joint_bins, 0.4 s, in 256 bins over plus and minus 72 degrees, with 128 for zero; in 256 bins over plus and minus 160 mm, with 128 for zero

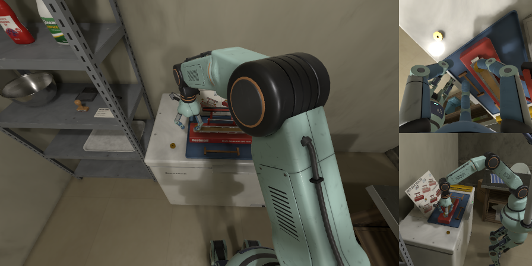R joints -26 34 78 -4 60 94, 516 253 132, 1 1 -100, 40 -92 0, 52, tips 0 -34 147, 29 17 147, -29 17 146. Torso joints 272. Base. Head 0 52. Camera 48 210 665, 62 0 -79, 0 -100 0

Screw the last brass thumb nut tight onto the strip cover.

118 131 127 126 127 58 93 128 128 128 128 128 128 128 128 128 128 128 128 128 128 128
